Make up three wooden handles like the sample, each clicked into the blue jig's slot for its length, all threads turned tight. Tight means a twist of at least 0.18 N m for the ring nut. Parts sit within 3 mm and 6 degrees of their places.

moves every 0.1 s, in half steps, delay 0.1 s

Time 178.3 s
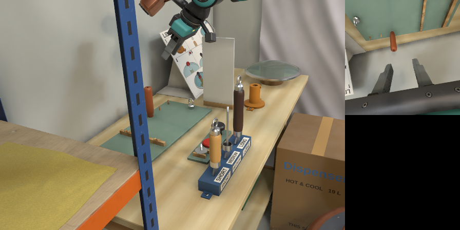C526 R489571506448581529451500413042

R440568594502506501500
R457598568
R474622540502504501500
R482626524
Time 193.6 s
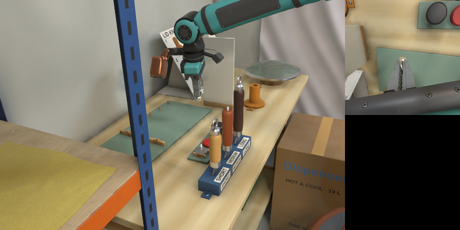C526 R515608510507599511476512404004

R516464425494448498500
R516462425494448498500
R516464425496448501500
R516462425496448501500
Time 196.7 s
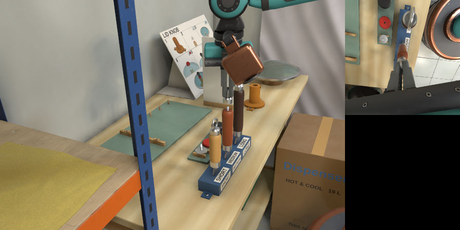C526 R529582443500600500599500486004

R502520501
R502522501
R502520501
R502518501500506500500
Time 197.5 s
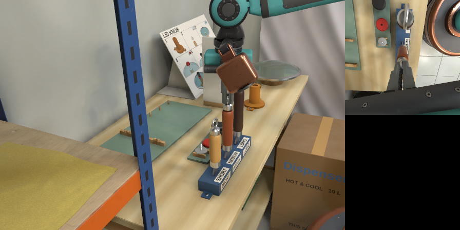C526 R529586443500600500595500470004

R501504498500652500500
R503504499499656502500
R503504499499656502500
R503504499500658500500
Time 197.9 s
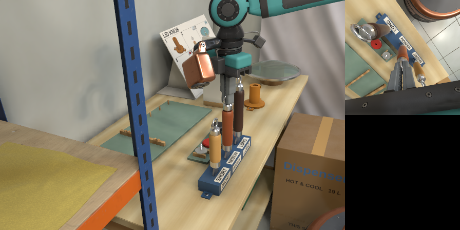C526 R529586443500600500547500412004

R501504498500656500500
R501504498500656500500
R501504498500656500500
R503504499500658500500
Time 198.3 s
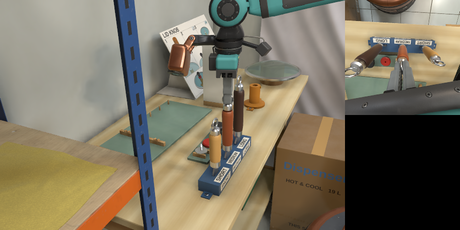C526 R529586443500600500457500410004

R501504498500658500500
R501504498500658500500
R501504498500656500500
R501504498500656500500
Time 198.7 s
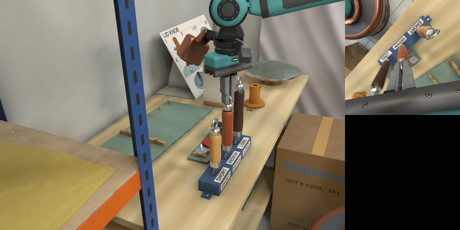C526 R529586443500600500408500461004

R501504498500656500500
R501504498500656500500
R501504498500656500500
R501504498500658500500
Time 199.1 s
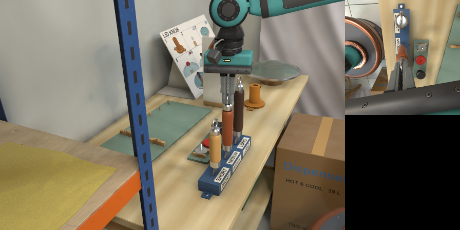C526 R529587443500600500409500541004

R501504498500658500500
R501504498500650500500
R501502498500610500500
R501500498500566500500
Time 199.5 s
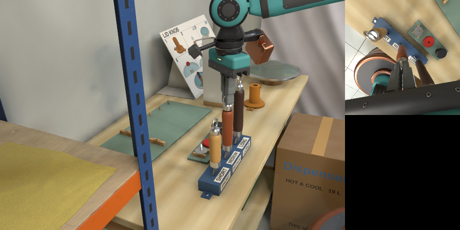C526 R529587443500600500476500597004

hold
hold
hold
hold
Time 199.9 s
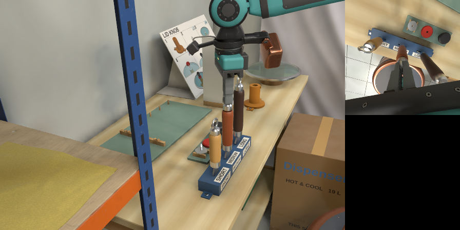C526 R529587443500600500495500600004

hold
R501500498500500500533
hold
hold
hold
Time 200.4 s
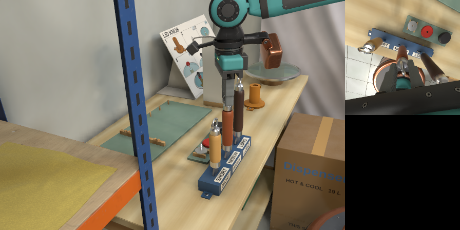C526 R529587443500600500496500600037

R503498499499476502500
R502498501500432500500
R502498501500388500500
R502498501500360500500
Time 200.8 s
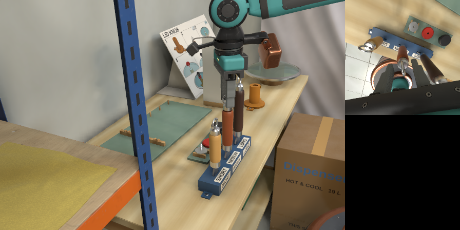C526 R529587443500600500478500598037

R503498499500348500500
R503498499500344500500
R503498499500342500500
R503498499500342500500
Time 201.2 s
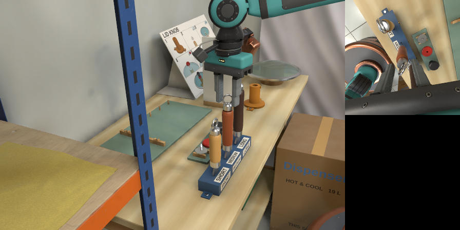C526 R529587443500600500415500553037

R503498499499342502500
R503498499499342502500
R502498501499342502500
R502498501499342502500
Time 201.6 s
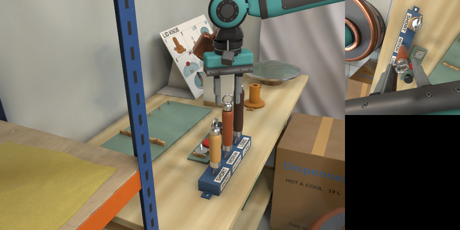C526 R529587443500600500404500473037

R502498501499342502500
R503498499500344500500
R503496499500344500500
R503498499500344500500
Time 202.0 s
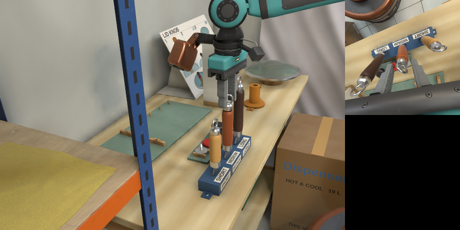C526 R529587443500600500456500410037

R502498501499342502500
R502498501499342502500
R502498501500342500500
R503498499500342500500
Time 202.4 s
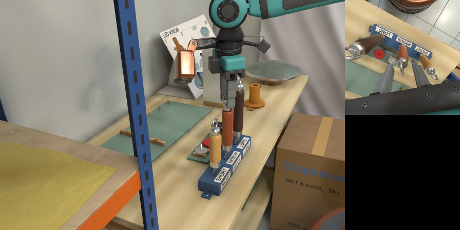C526 R529587443500600500537500407037

R503498499500342500500
R503498499500342500500
R502496501500342500500
R502498501501344498500
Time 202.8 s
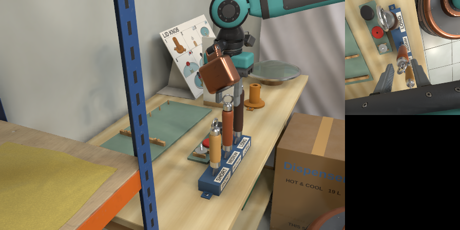C526 R529587443499600500594501465037

R502498501501344498500
R503498499501344498500
R503498499500342500500
R503498499500342500500
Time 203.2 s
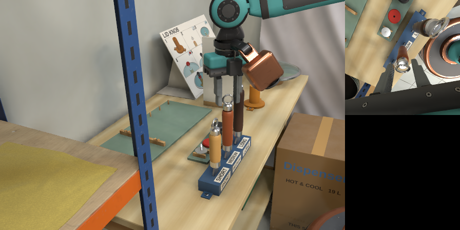C526 R529587443500600500589500546037

R503498499500366500500
R502498501500412500500
hold
hold
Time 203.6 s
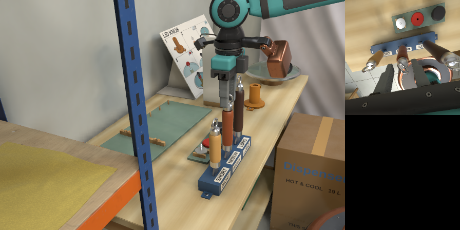C526 R529587443500600500542500591037

R503498499502496501463
hold
hold
R501496498500500500500
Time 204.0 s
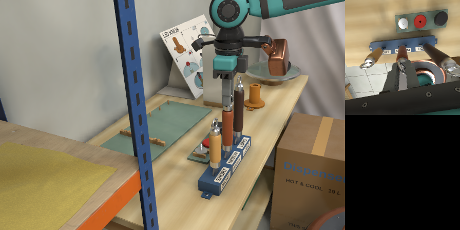C526 R529587443500600500538500592004

hold
hold
R501496498500524500500
R501496498500570500500
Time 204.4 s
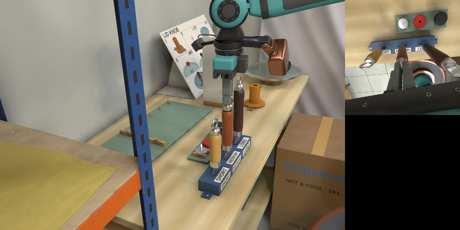C526 R529587443500600500539500592004

R501496498500614500500
R503496499500642500500
R501496498499652502500
R501496498499656502500
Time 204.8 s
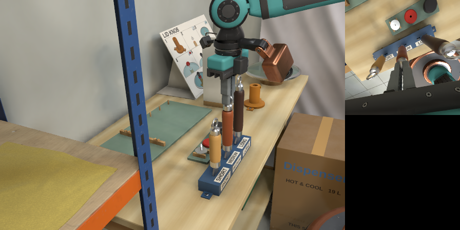C526 R529587443500600501581500558004

R501496498499656502500
R501496498499658502500
R501496498499658502500
R501496498499658502500
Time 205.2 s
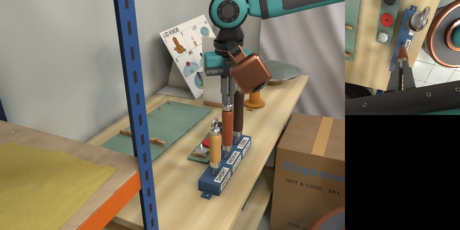C526 R529587443500600501598500479004

R501496498499658502500
R501496498499658502500
R501496498499658502500
R501496498499658502500
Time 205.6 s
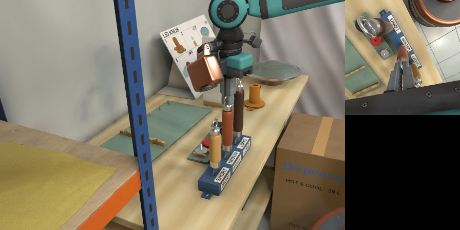C526 R529587443501600500559500419004

R501496498499658502500
R501496498499658502500
R501496498501658503500
R501496498502658501500
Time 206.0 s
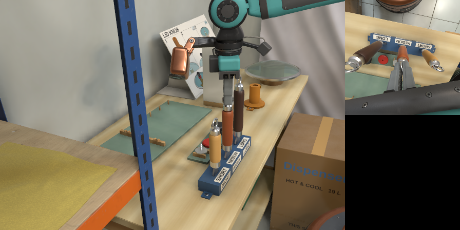C526 R529587443500600500469500405004

R501496498500658500500
R501496498500656500500
R501496498502656501500
R501496498502658501500
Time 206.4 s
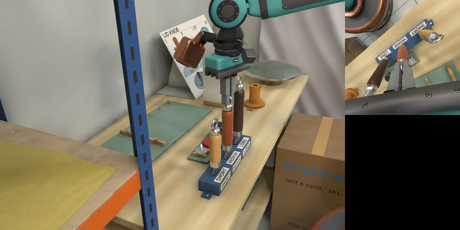C526 R529587443500600500409500459004

R501496498500658500500
R501496498500658500500
R501496498500658500500
R501496498500658500500
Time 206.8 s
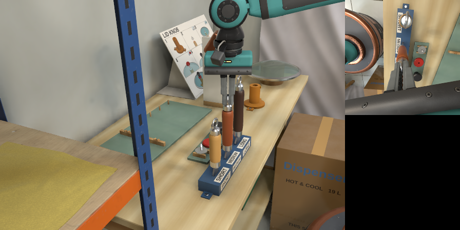C526 R529587443500600500408500540004

R501496498500658500500
R501496498500658500500
R501496498500632500500
R501496498500588500500
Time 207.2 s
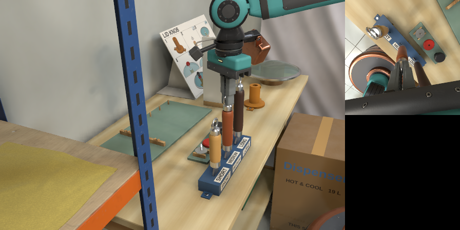C526 R529587443500600500468500595004

hold
hold
hold
hold
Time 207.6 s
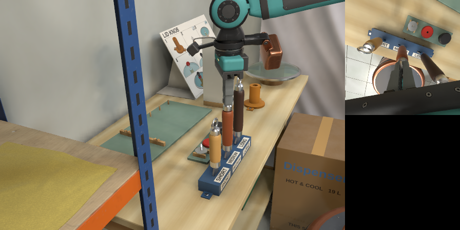C526 R529587443500600500496500600004

hold
R501496498500500500533
hold
R503496499
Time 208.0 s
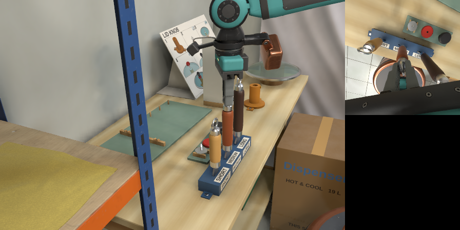C526 R529587443500600500496500600023

hold
R502498501500474500500
R502498501500430500500
R502498501500386500500
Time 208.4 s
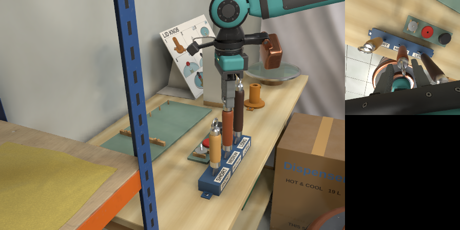C526 R529587443500600500486500599037

R503498499500360500500
R503496499500348500500
R503498499500344500500
R503498499500342500500
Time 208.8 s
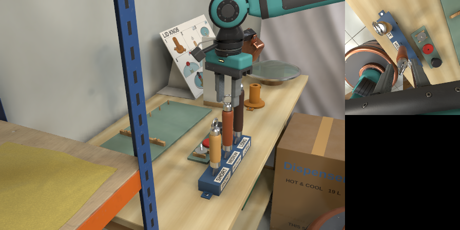C526 R529587443500600500421500562037

R503498499500342500500
R503498499499342502500
R502498501499342502500
R502498501499344502500
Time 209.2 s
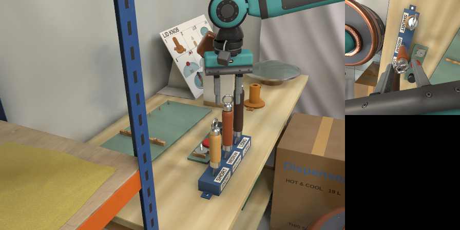C526 R529587443500600500402500483037

R502498501501344503500
R503498499501344503500
R503496499500342500500
R503496499500342500500
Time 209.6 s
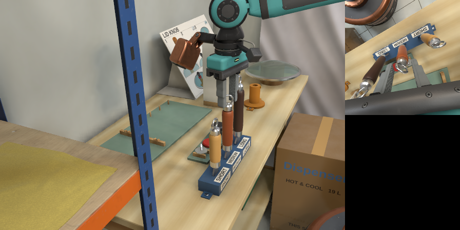C526 R529587443500600500446500416037

R502498501500342500500
R502498501500342500500
R502498501500342500500
R503498499500342500500
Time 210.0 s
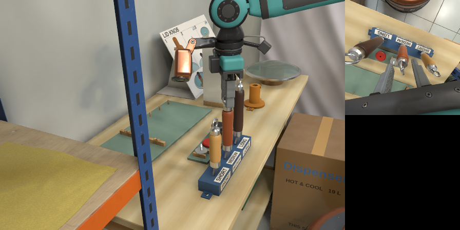C526 R529587443500600501527501404037

R503498499500344500500
R503498499500344500500
R502498501500344500500
R502498501500342500500
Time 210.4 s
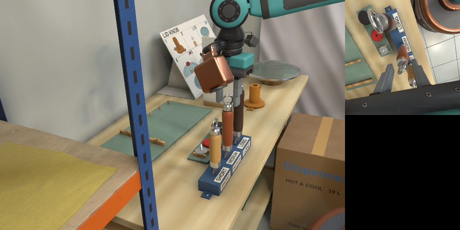C526 R529587443499600501589501455037

R502498501501342498500
R503498499501342498500
R503498499501342498500
R501498498501342498500
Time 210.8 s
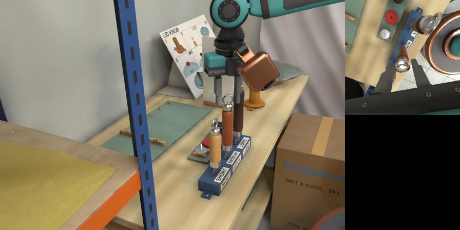C526 R529587443500600500596500526037

R502498501500342500500
R502498501500368500500
R502498501500412500500
hold
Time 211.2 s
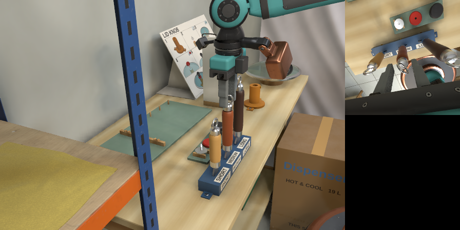C526 R529587443500600500545500589037

hold
R503496499500496500463
hold
hold
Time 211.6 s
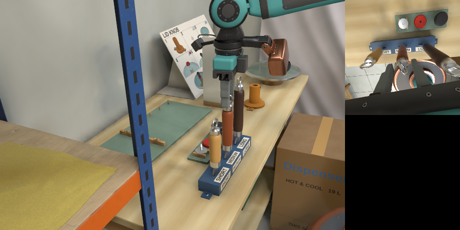C526 R529587443500600500538500592016

R503498499
hold
hold
R501498498500524500500
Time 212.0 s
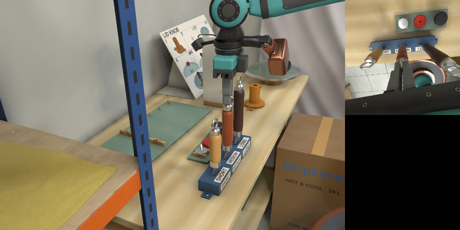C526 R529587443500600500538500592004

R501498498500568500500
R503498499500612500500
R503498499500642500500
R503498499500654500500
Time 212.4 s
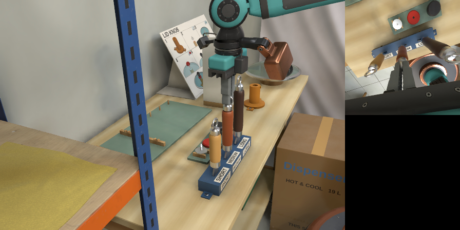C526 R529587443500600500575500566004

R501498498500656500500
R501498498499656502500
R501498498499656502500
R501498498499658502500
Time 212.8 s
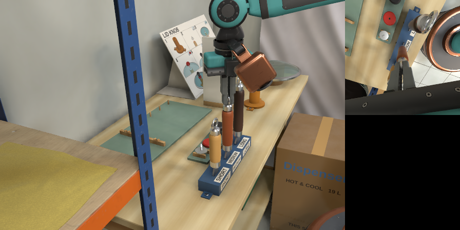C526 R529587443500600500599500490004

R501498498499658502500
R501498498499658502500
R501498498499658502500
R501498498499658502500
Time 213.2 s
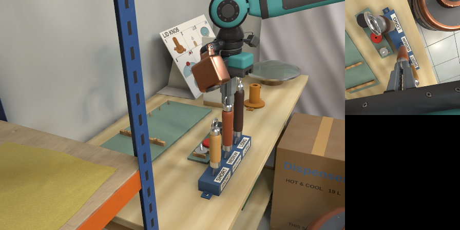C526 R529587443500600500559500419004

R501498498499658502500
R501498498500658500500
R501498498500658500500
R501498498500658500500
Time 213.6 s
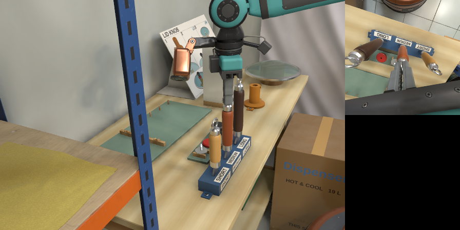C526 R529587443500600500479500402004

R501498498500658500500
R501498498500658500500
R501498498500656500500
R501498498500656500500
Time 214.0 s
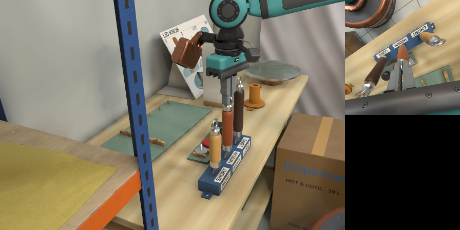C526 R529587443500600500414500450004

R501496498500658500500
R501496498500658500500
R501496498500658500500
R503496499500658500500
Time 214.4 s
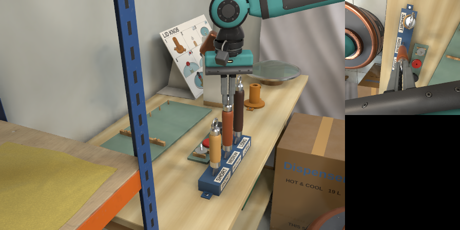C526 R529587443500600500402500520004

R503496499500658500500
R503496499500658500500
R501496498500658500500
R501496498500632500500
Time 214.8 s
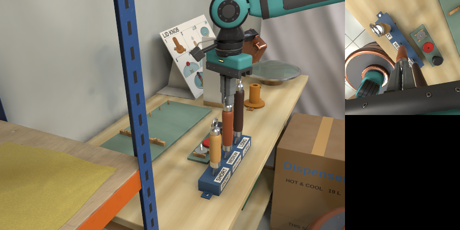C526 R529587443500600500458500591004

R503496499500588500500
hold
hold
hold
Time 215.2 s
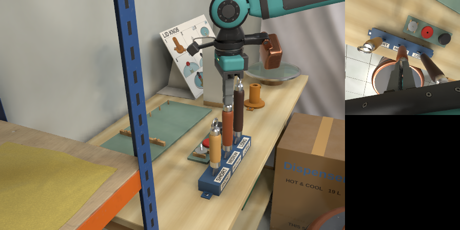C526 R529587443500600500495500600004

hold
hold
R503496499500500500533
hold
hold
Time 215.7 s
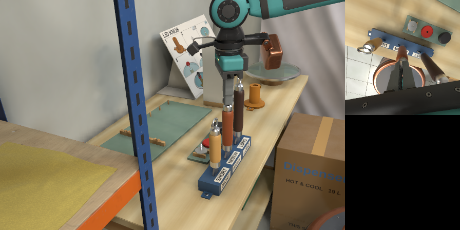C526 R529587443500600500496500600023

hold
R500498500500474500500
R500498500500430500500
R502498501500386500500
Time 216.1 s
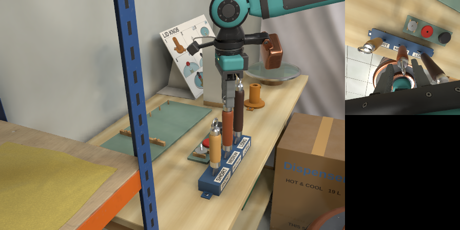C526 R529587443500600500491500600037

R503498499500360500500
R503498499500348500500
R503498499500344500500
R503498499500342500500
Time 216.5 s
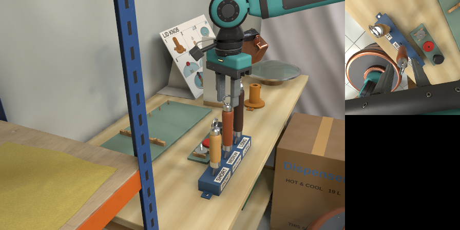C526 R529587443500600500428500569037

R502498501500342500500
R502498501500342500500
R502498501499342502500
R503498499499344502500
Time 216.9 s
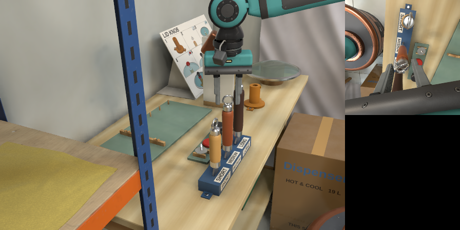C526 R529587443501600500400501493037

R503498499499344502500
R503498499499344502500
R503498499500342500500
R502498501500342500500
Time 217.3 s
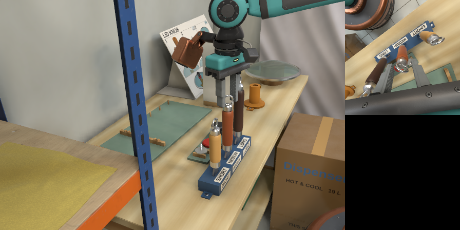C526 R529587443500600500438500422037

R502498501500342500500
R502498501499342502500
R503498499499342502500
R503496499500342500500
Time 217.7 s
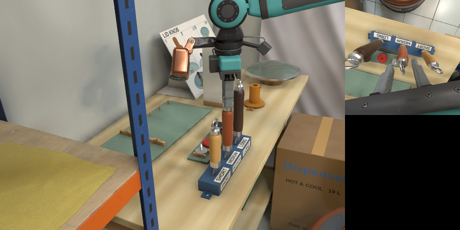C526 R529587443500600500517500401037

R503496499500344500500
R502498501500344500500
R502498501500344500500
R502498501500342500500
